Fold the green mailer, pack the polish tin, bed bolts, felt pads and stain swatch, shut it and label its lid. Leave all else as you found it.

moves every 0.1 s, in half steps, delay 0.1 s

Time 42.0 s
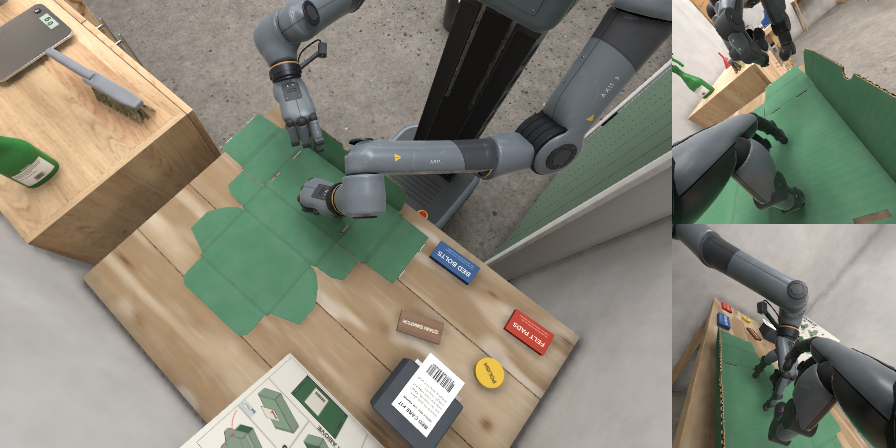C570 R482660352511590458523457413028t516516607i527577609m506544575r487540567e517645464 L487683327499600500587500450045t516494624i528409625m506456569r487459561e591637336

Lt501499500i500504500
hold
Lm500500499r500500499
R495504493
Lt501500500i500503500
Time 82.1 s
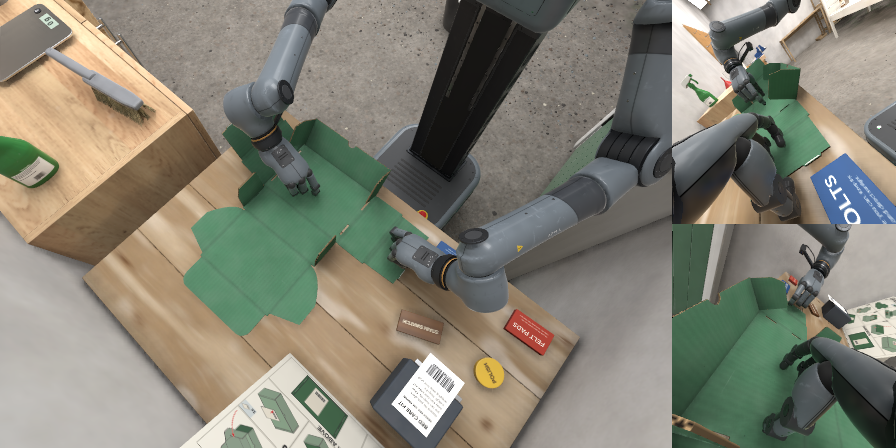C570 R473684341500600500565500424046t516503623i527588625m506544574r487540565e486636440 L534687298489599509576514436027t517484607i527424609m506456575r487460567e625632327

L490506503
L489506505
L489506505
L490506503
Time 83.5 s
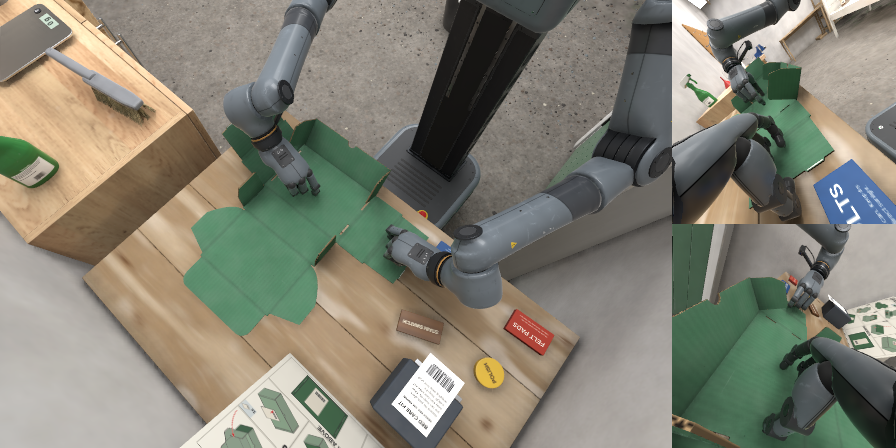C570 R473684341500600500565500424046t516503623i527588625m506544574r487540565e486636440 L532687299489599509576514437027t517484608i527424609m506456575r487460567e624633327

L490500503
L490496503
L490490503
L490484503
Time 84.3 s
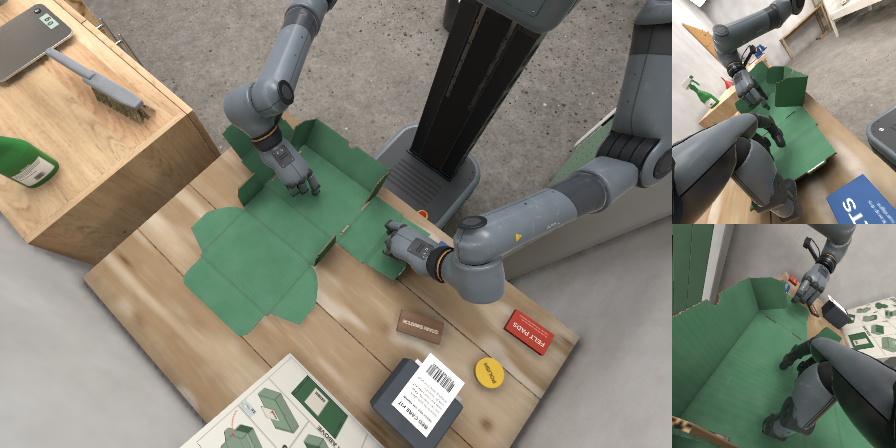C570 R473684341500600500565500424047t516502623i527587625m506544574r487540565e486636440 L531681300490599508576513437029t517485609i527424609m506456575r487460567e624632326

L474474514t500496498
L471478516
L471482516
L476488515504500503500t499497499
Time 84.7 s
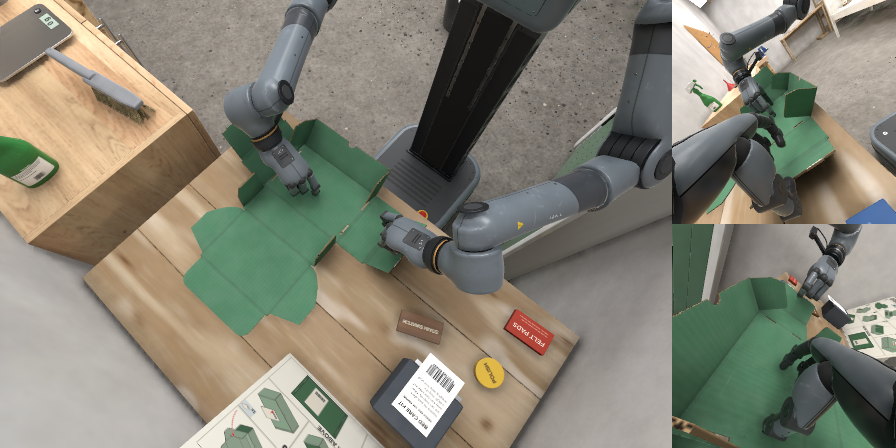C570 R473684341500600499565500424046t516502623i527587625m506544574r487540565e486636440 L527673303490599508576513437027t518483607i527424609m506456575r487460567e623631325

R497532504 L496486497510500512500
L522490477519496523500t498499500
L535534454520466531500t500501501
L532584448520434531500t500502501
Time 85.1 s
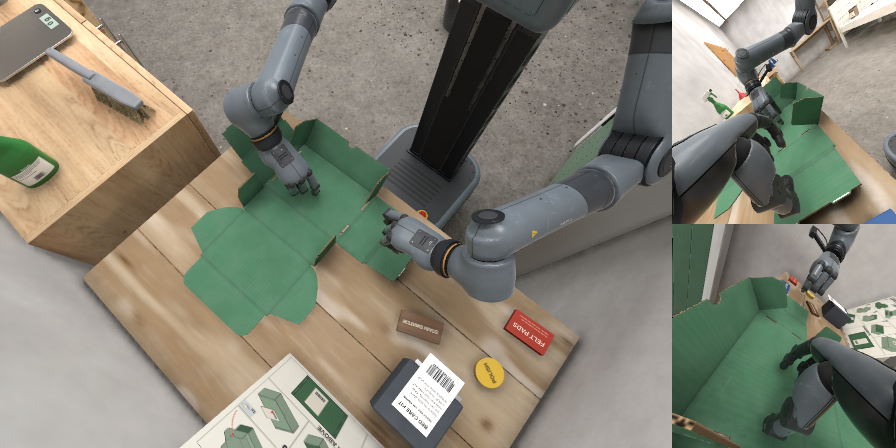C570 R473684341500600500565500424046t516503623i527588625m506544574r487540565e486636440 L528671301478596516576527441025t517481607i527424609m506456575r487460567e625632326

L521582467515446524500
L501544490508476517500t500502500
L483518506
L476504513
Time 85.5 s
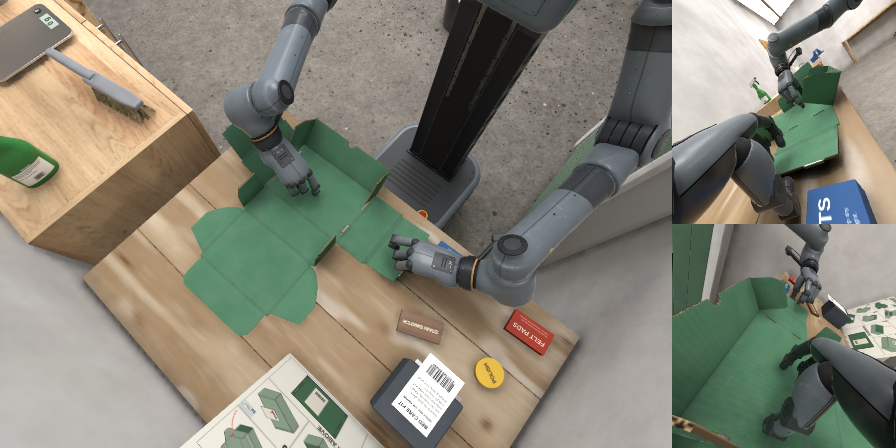C570 R473684341500600500565500424046t516503623i527587625m506544574r487540565e486636440 L531684296458589515584545470027t517484607i527424609m506456575r487460567e631638340

L473480516
L469452518t501500500
R497530506 L467436520
L467434521
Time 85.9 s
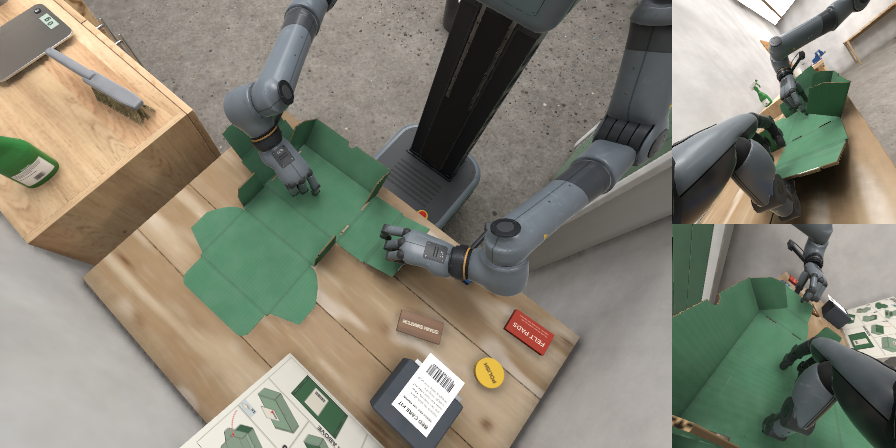C570 R473684341500600500565500424046t516503623i527587625m506544574r487540565e486636439 L526676300458589515584545470028t517484607i527424609m506456575r487460567e631639341

L462438525
L458440528
L453448534502504500500
L448454537500506500500
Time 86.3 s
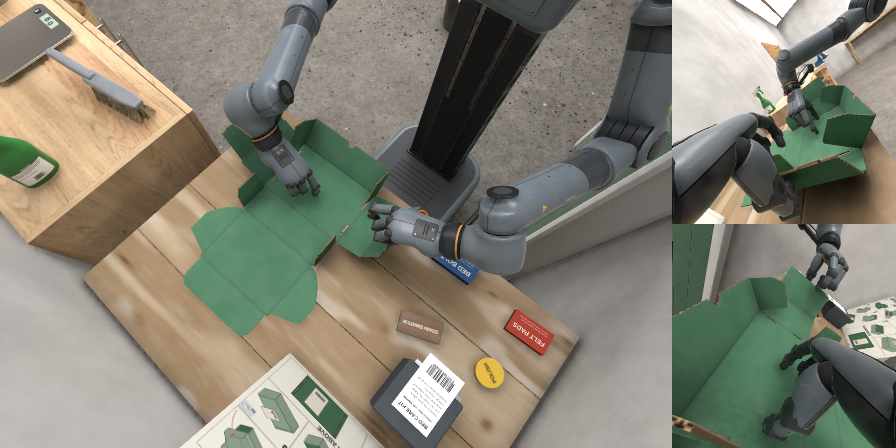C570 R473684341500600500565500424046t516503623i527587625m506544574r487540565e486636440 L519663307458589515584545470028t518484608i527424609m506456575r487460567e630638339

L446464541500514500500
L445472545502524500500
L445482549502534500500
L442490552502538500500
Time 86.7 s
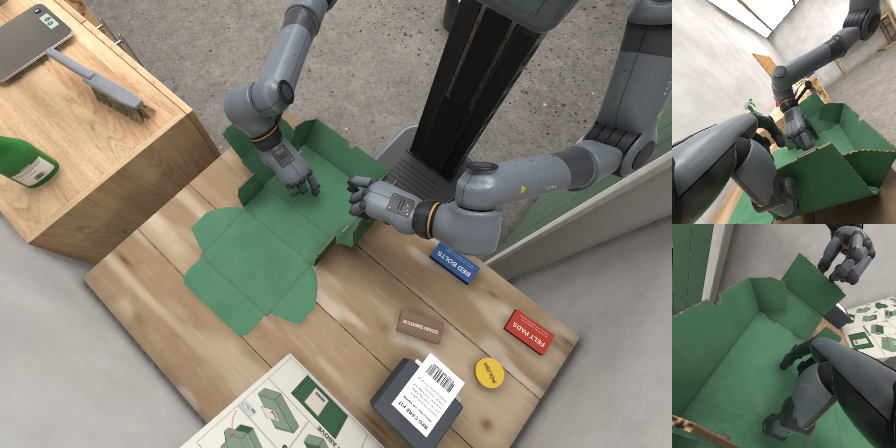C570 R473684341500600500565500424046t516503623i527587625m506544574r487540565e486636440 L507654318461589523577545455028t517484608i527424609m506456575r487460567e620637333

L440502552500530500500
L441510548500520500500t500499501
L450514539500510500500
L462508527
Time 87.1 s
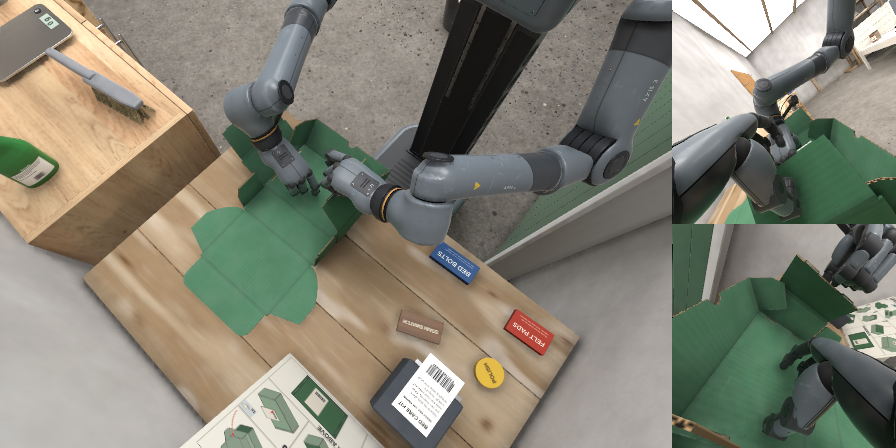C570 R473684341500600500565500424046t516503623i527588625m506544574r487540565e486636440 L496655328465589529569545443028t518484608i527424609m506456575r487460567e610636330

L476480513502500500500
L488448502t499500500e487494494
L495430495500500500500e490490488
L497432492498500498500t499500499
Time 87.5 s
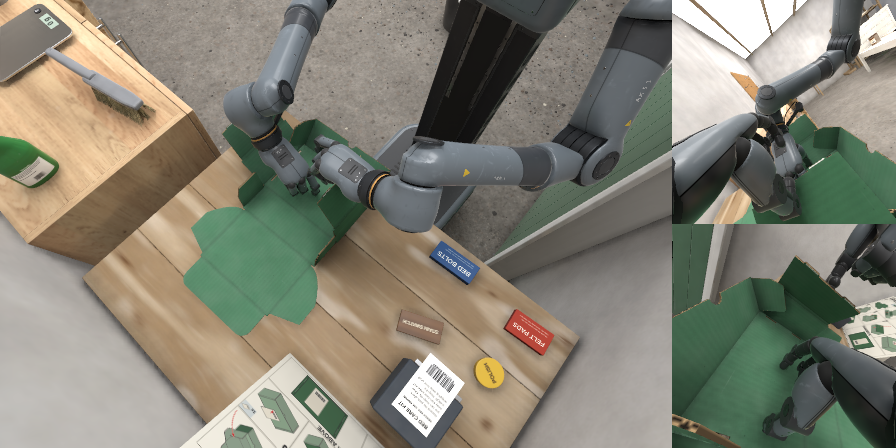C570 R473684341500600500565500424046t516503623i527588625m506544574r487540565e486636440 L493647332465589529569545443027t517484608i527424609m506456575r487460567e605636329

L492468460492498487500t500500499
L487508423481494475500
L484530403476492468500
R497532504 L484532401477492466500
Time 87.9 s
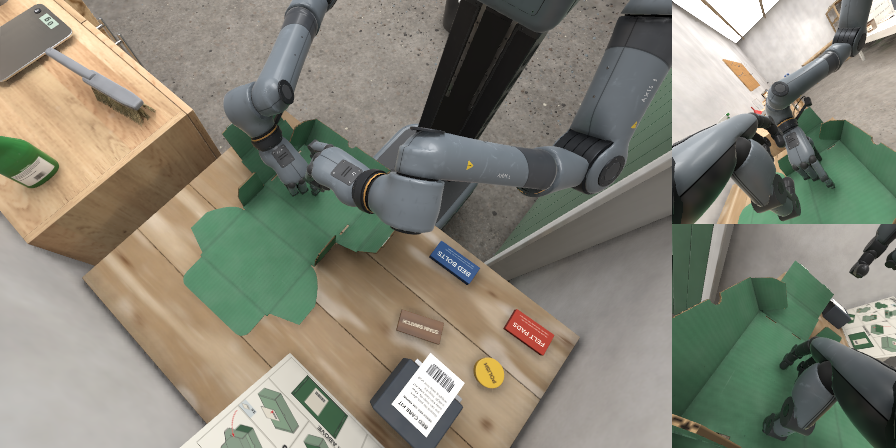C570 R473684341500600500565500424046t516503623i527588625m506544574r487540565e486635440 L492643321476595519575531441027t517484607i527424609m506456575r487460567e601630323

L483536405477492466500
L481542410478494471500
L476562426485496480500
L474582444491498491500
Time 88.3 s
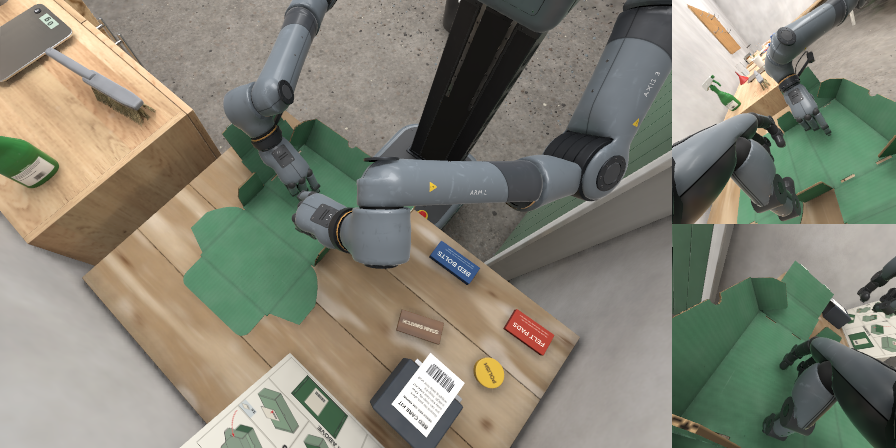C570 R473684341500600500565500424046t516503623i527588625m506544574r487540565e486635440 L489653299499600502582502443027t517484607i527424609m506456575r487460567e588617314

L479598465
L484602482498500500500
L491590493
L494566497
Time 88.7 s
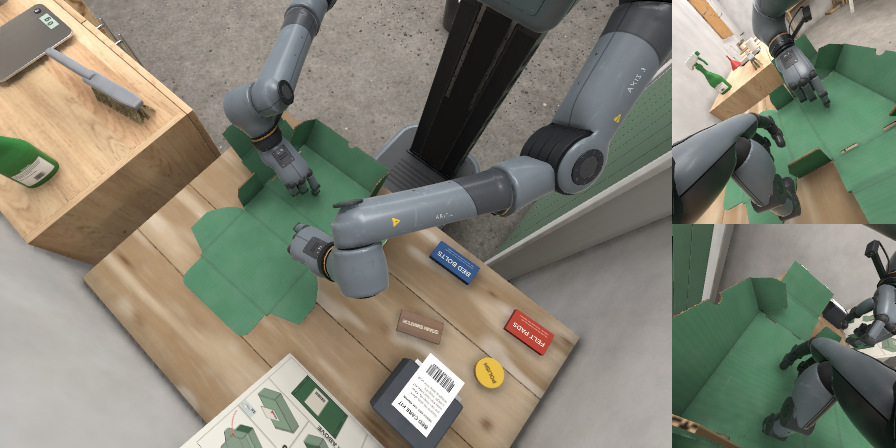C570 R473684341500600500565500424046t516503623i527588625m506544574r487540565e486635440 L486671294501600501582500443027t517484607i527424609m506456575r487460567e582618316

L496540497
L496518499
hold
hold
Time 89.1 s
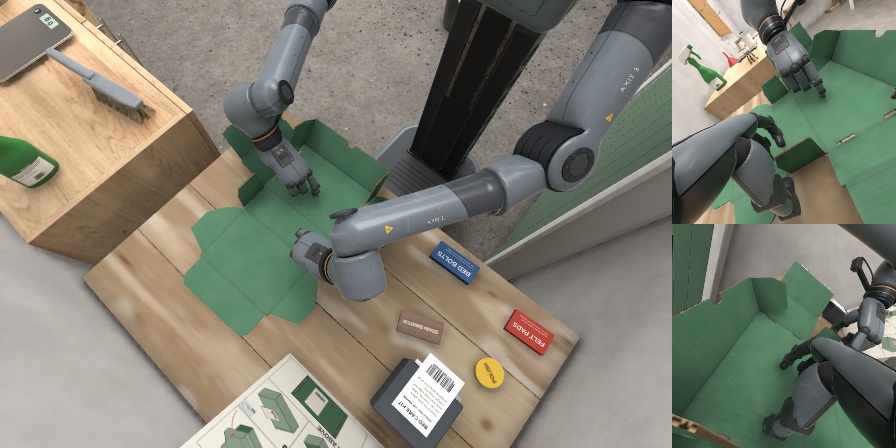C570 R473684341500600500565500424046t516503623i527588625m506544574r487540565e486635439 L486677294500600500582500443027t517484607i527424609m506456575r487460567e581619318

Lt501498500i500502500
Lt501495500i500505500
hold
Lt500496500i500505500
Li500505500
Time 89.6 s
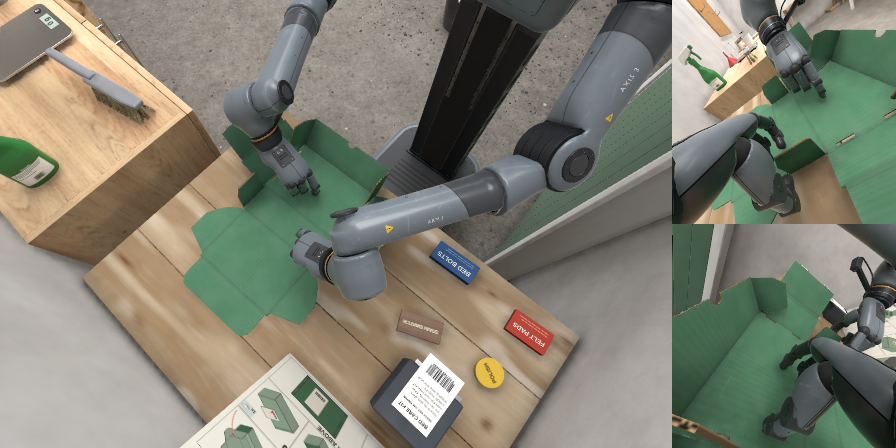C570 R473684341500600500565500424046t516503623i527588625m506544574r487540565e486635439 L486677294500600500582500443022t518480607i526428609m506456575r487460567e581619319

Lt500498500i500505500
Lt500498500i500505500
Lt500497500i500505500
Lt500497500i500505500
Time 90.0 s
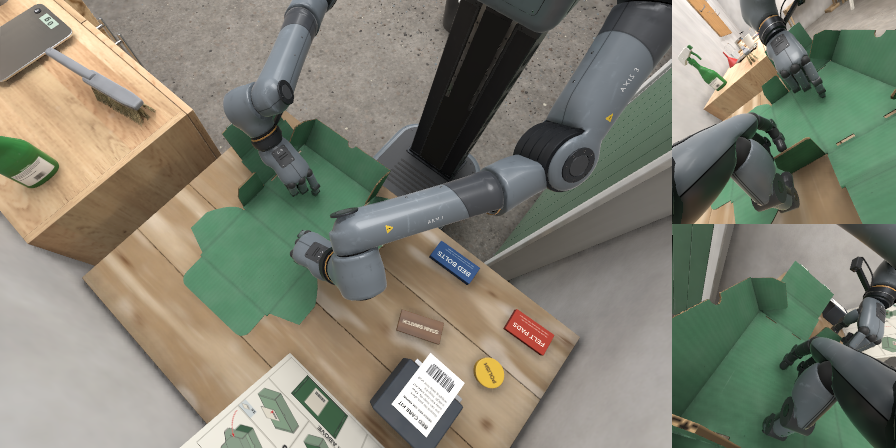C570 R473684341500600500565500424046t516503623i527588625m506544574r487540565e486635439 L486677294500600500582500443016t518477607i526433609m506456575r487460567e581619319

Lt500497500i500505500
Lt500496500i500505500
Li500505500
Lt500496500i500505500
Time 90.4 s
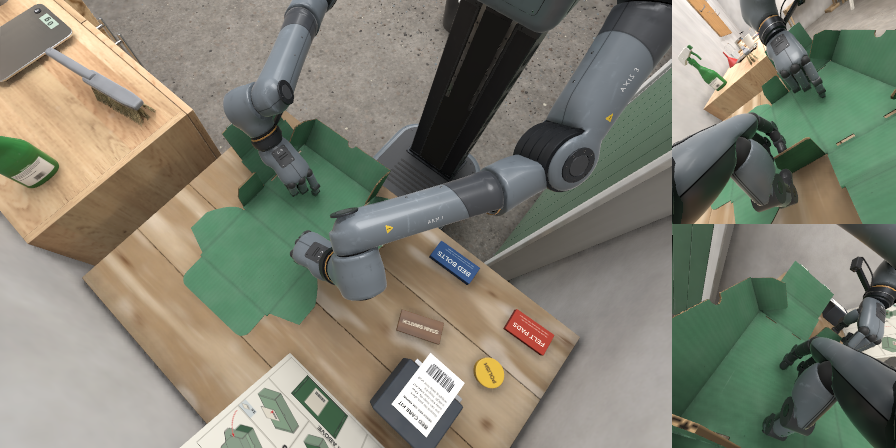C570 R473684341500600500565500424046t516503623i527588625m506544574r487540565e486635439 L486677294500600500582500443009t518473608i525439609m506456575r487460567e581619319

Lt500496500i500505500
Li500505500
Lt500497500i500505500
Lt500496500i500504500
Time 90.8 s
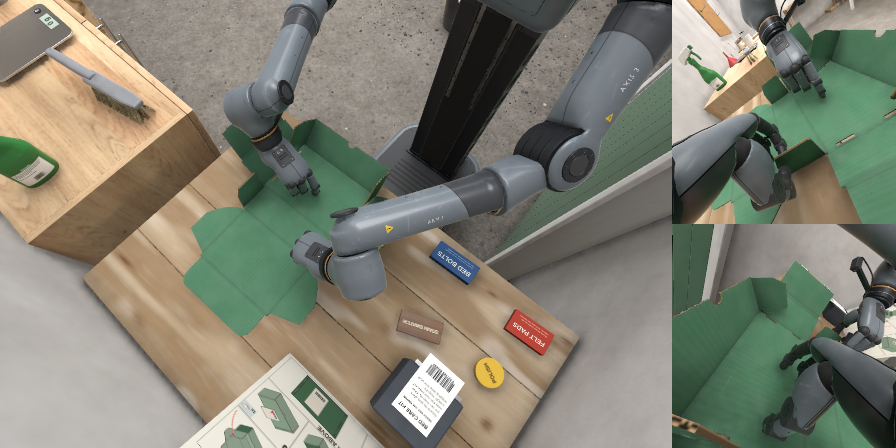C570 R473684341500600500565500424046t516503623i527588625m506544574r487540565e486635439 L486677294500600500582500443002t518469608i525445609m506456575r487460567e581619319

Lt500495500
Lt500495500
Lt500498499i500503498
Lt501493496i500509494m500500497r500500498
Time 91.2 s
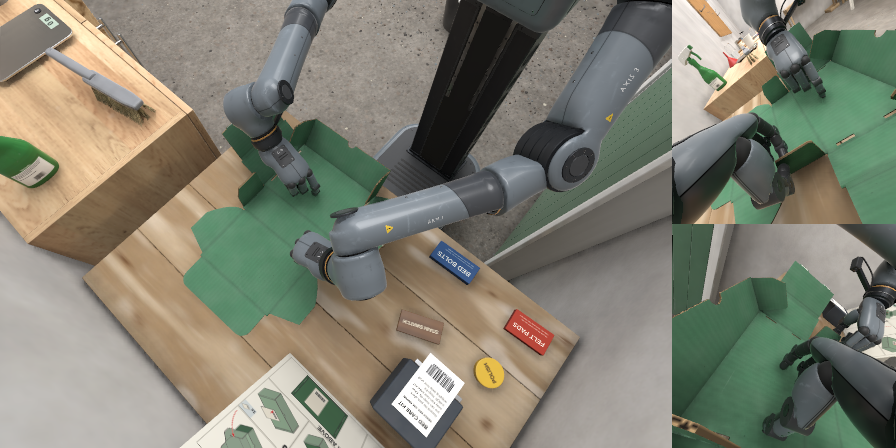C570 R473684341500600500565500424046t516503623i527588625m506544574r487540565e486635439 L486677294500600500582500443000t518465608i524448609m506456575r487460567e581619319

Lt502487492i499514489r500500497
Lt502484491i499515488m500500497
Li499516488m500500497r500500497
L499502496m500500497r500500497
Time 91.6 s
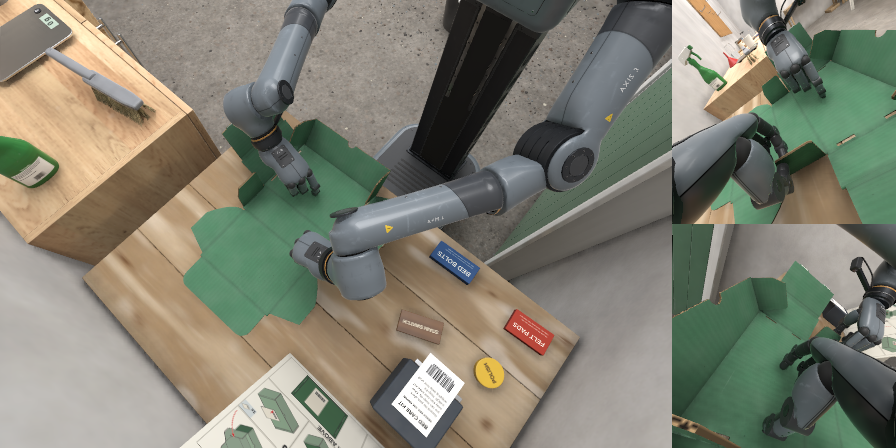C570 R473684341500600500565500424046t516503623i527588625m506544574r487540565e486635439 L486677295500600500582500443000t517464607i524449609m506456572r487460564e581619319

L505492505493500503500m500500497
L516482518487500508500m500500497r500500497
R497530506 L522478531484500510500
L525482538485502508500m500500497r500500497
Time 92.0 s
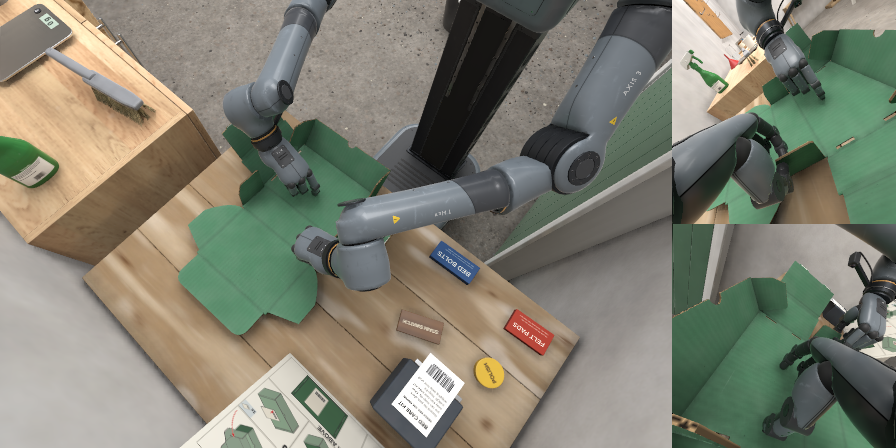C570 R473684341500600500566500424046t516503623i527588625m506544574r487540565e486635439 L487675297496600495582500443000t517464607i524449609m506456569r487460561e587622319

L526488542487502506500
L526494546491500505500m500500497r500499498
L523504548493500503500
L521514548494502501500
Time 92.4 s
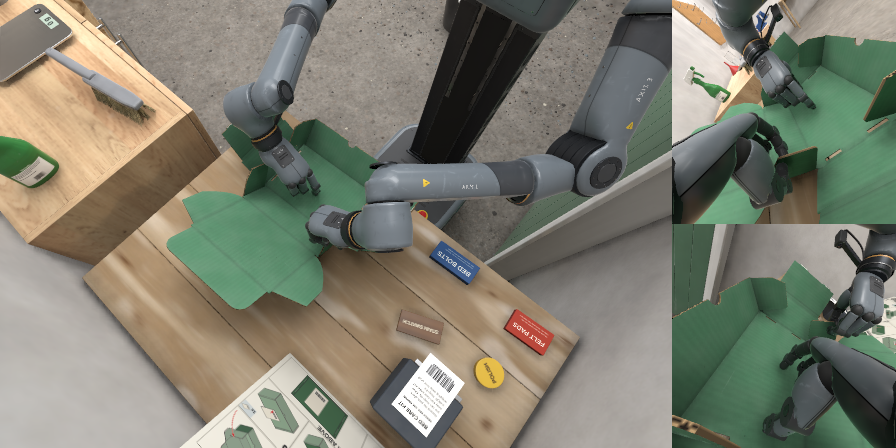C570 R474684341500600500566500425046t516503623i527588625m506544574r487540565e486635439 L493671305490598486583500444000t516463607i524450609m506456566r487460558e600629321

L520524547496502501500i499516487m500499499r500499499
L518532545498502502500
L513532536498502500500
L508530529498504500500
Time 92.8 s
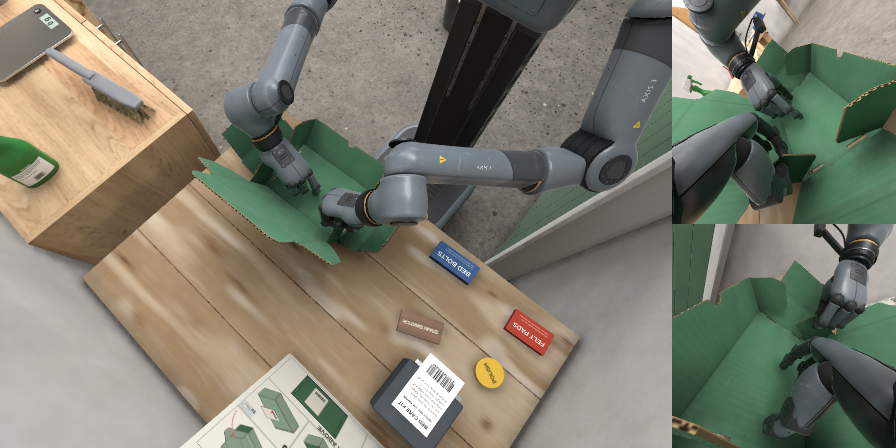C570 R474684341500600500566500425046t516503623i527587625m506544574r487540565e486635439 L498673313487597481583500444000t516465606i524450609m506455564r487458557e608633325

L499522520
hold
hold
hold
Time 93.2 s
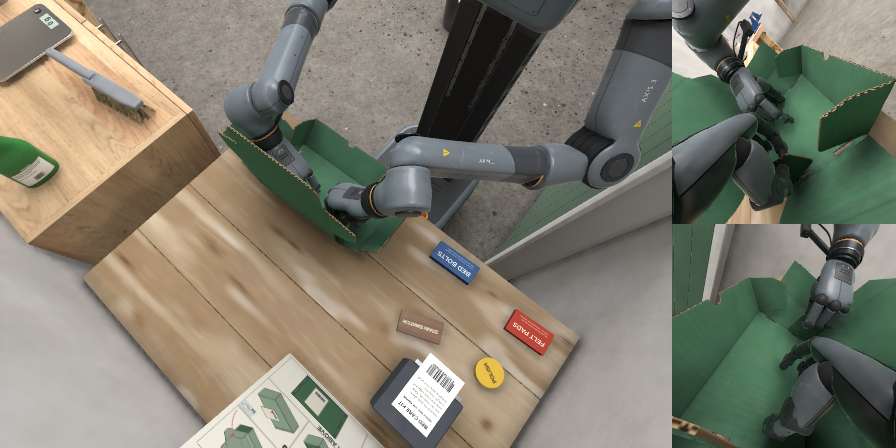C570 R474684341500600500566500425046t516502623i527587625m506544574r487540565e486635440 L499676317486597479583500444000t516466607i524450609m506455564r487458557e610634327

L495512503
L495516503
L493520503t505483493r500499499
L493522503
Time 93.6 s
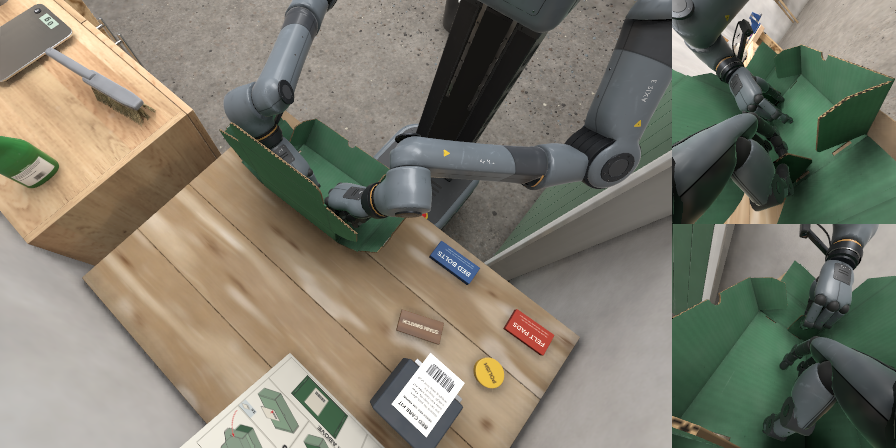C570 R474684341500600499566500424046t516503623i527588625m506544574r487540565e486635440 L499677317486597480583500444000t517466607i524450609m506455564r487458557e611635328

L494524501
R495532503 L492522499
L492520497
hold
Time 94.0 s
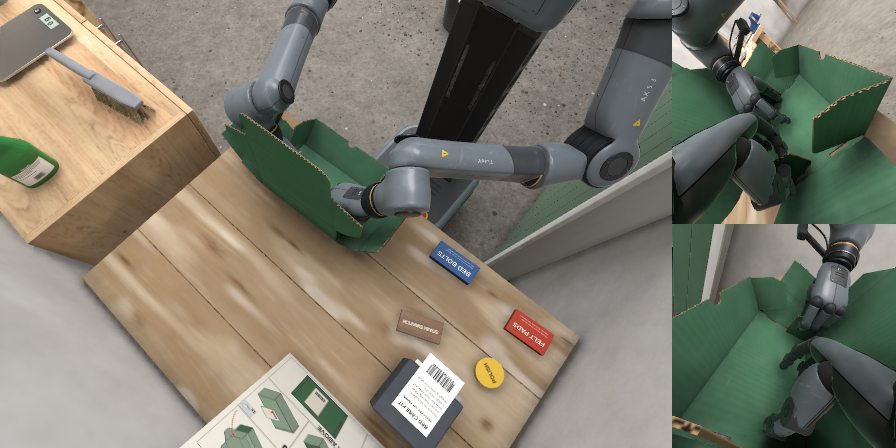C570 R474684341499600499565500424046t516503623i527588625m506544574r487540565e486635440 L499678318486597480583500443000t518467608i524451608m506455564r486457556e610635328

hold
L492518497
L492522497t502481491i499514490
L492526497
L494528497
L494530497
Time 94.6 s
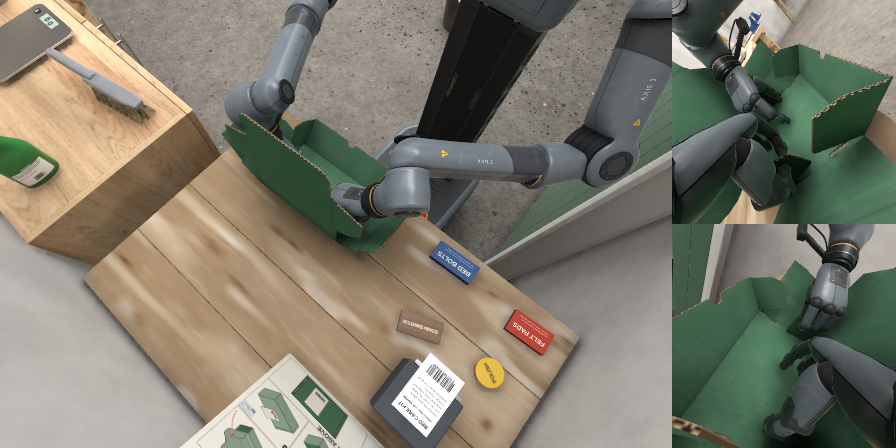C570 R474684341499600499565500424046t516503623i527588625m506544574r487540565e486635439 L499678318485597480583501444000t518467608i524451607m506455563r486457556e610635328

R495534503 L494532497
L494532497
hold
hold
R498480502t501504500i500499500 L494532497
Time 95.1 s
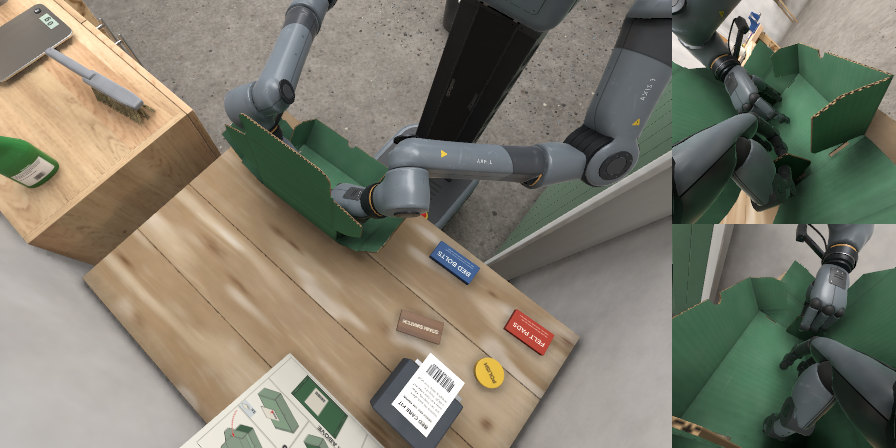C570 R474684341499600499565500424046t516503623i527588625m506544574r487540565e486635439 L499679318485597479583500444000t518468608i524452607m506455562r486457556e610635328

R501450508t501513500i499489500m500500499r500500499
R503424507t501524498i498477498m500500497r500500497
R512418516496500497500t502530495i498471495
R527436534488498488500t500492496i501507493m500500502r500500502
